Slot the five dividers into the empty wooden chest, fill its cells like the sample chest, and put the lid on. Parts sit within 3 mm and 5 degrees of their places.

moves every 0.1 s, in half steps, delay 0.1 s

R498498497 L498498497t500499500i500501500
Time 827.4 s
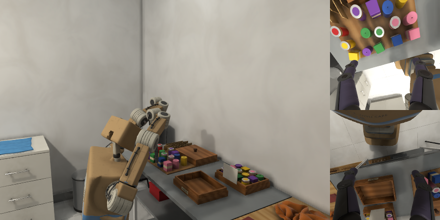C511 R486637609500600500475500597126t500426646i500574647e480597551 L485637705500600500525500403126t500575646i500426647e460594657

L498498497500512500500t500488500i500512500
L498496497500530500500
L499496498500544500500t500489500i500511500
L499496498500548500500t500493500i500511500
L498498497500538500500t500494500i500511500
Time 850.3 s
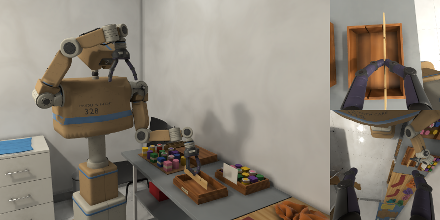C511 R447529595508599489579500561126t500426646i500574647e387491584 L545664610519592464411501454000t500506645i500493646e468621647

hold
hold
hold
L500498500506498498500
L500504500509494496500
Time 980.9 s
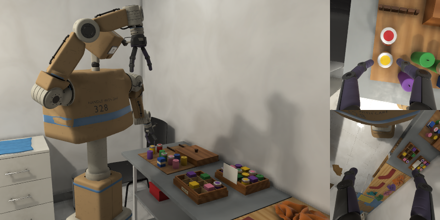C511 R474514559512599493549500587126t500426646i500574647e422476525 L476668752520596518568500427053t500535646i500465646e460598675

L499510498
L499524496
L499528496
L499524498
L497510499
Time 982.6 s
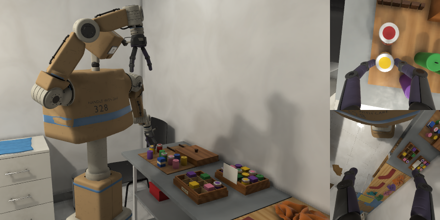C511 R474514559512599493549500587126t500426646i500574647e422476525 L476674752520596518568500427040t500528646i500472647e459597676

Lt500478492i500532487
L499492498t500477492i500533487
L499472498t500478492
L499446498
L498418497
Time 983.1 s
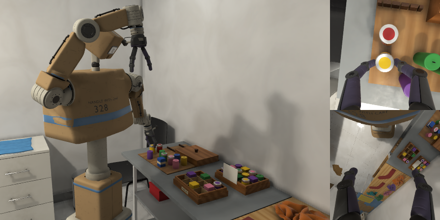C511 R474514559512599493549500587126t500426646i500574647e422476525 L476671752520596519568500427037t500527646i500473646e459597676

L500404493500502500500
L514414474500508500500
L532436450500516500500
L551464425500522500500
L561482412497526499500
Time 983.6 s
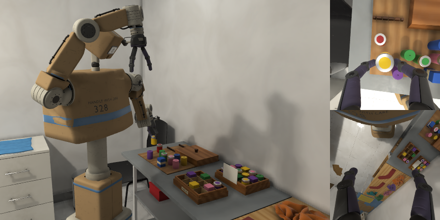C511 R474514559512599493549500587126t500426646i500574647e422476525 L481652745521596518562501422037t500527646i500473646e466601669

L568492403497526499500
L566496401499526498500
L565498402499526498500
L566498404499526498500e528506434
L566498404499526498500e522502435
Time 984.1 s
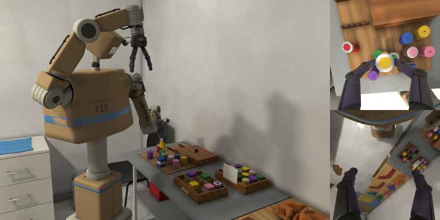C511 R474514559512599493549500587126t500426646i500574647e422476525 L497651722524596513545501411037t500527646i500473646e475606649

L564498405497526499500e513502436
L565498402497526499500e505502439
L566498404499526498500e500502445
L568498403499526498500e493500449
L566496404499526498500e490500459
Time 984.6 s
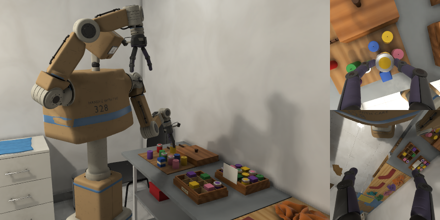C511 R474514559512599493549500587126t500426646i500574647e422476525 L516651694527596506521500402037t500527646i500473646e478607632

L564496405499526498500e488500467
L564498405499526498500e487502477
L564498405499524498500e490502488
L565498402499526498500
L568496403499526498500
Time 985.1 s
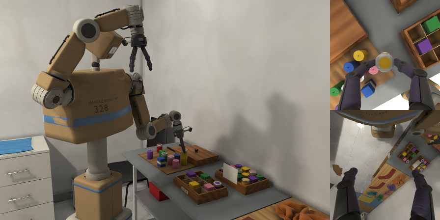C511 R474514559512599493549500587126t500426646i500574647e422476525 L534651669527596500498501400037t500527646i500473646e473607624

L566498404497526499500
L567500405497526499500
L563504410499524498500
L547514430499520498500
L531522453499516498500
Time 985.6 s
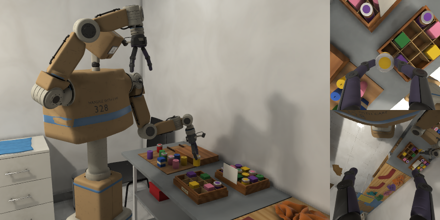C511 R474514559512599493549500587126t500426646i500574647e422476525 L551653645526596494476500403037t500527646i500473646e474607627

L515522476
L503516493
L498508501
L497502502
L497500499
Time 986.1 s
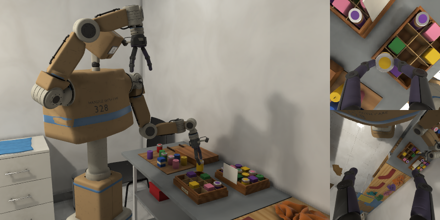C511 R474514559512599493549500587126t500426646i500574647e422476525 L555658640526596492471500404037t500527646i500473646e475607631

hold
hold
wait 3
L496494501
hold
hold
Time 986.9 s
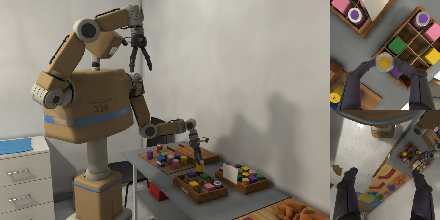C511 R474514559512599493549500587126t500426646i500574647e422476525 L555658640526596492471500404037t500527646i500473646e475607631

hold
L497508499
L494522499
L494540499
L496552501
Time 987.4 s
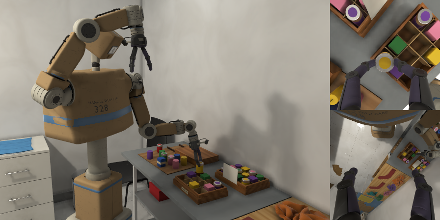C511 R474514559512599493549500587126t500426646i500574647e422476525 L554662640526596492471500404037t500527646i500473646e474608632

L497554499
L497546499500500500500
L497530499
L497514499e504498517
L497502499
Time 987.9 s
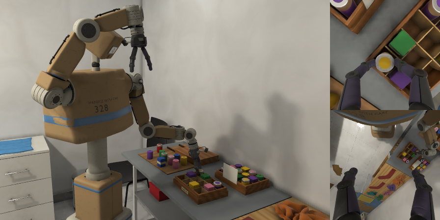C511 R474514559512599493549500587126t500426646i500574647e422476525 L554674640526596492471500404037t500527646i500473646e473608639

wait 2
L497498499t500483495i500525492
Lt500494499i500509498
Lt500501500i500499500
Lt500503500i500497500
Lt500505500i500495500
Lt500507500i500494500
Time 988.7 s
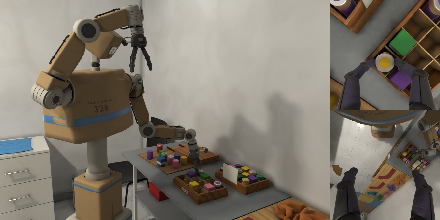C511 R474514559512599493549500587126t500426646i500574647e422476525 L554674640526596492471500404043t500530646i500470646e473608640

hold
Lt500503500i500497500
L496492498i500499500
L496472498t500502500
L496450501
